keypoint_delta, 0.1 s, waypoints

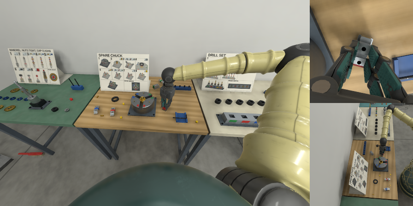R 79 523 508, 0 100 1, 83 1 -56, 22. Base. Head -15 45. Camera 1426, 0 71 71, 100 0 0

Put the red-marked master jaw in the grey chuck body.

R494478497512501492493500505 B500500500 E505498
